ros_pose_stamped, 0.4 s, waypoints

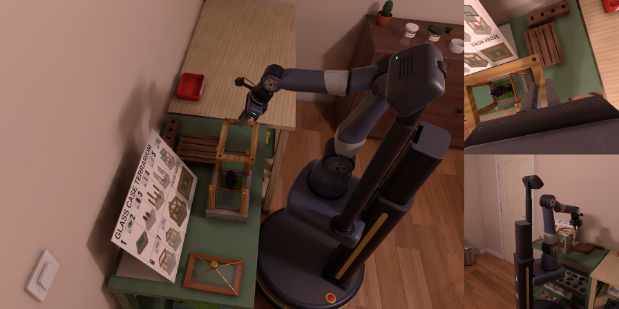R 416 108 248, 36 15 -92, 42 -91 2, 19. Base. Camera 8 924 1143, 30 -57 -77, -85 -52 5
pose: {position: {x: 0.4157, y: 0.1079, z: 0.2475}, orientation: {x: -0.957, y: -0.212, z: -0.195, w: 0.035}}
gripper: {position: 0.0190}
base: {forward: 0.0000, left: 0.0000, turn_left: 0.000}

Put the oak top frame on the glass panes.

pose: {position: {x: 0.3912, y: 0.1862, z: 0.2219}, orientation: {x: -0.957, y: -0.213, z: -0.195, w: 0.040}}
gripper: {position: 0.0000}
base: {forward: 0.0002, left: 0.0006, turn_left: 0.001}
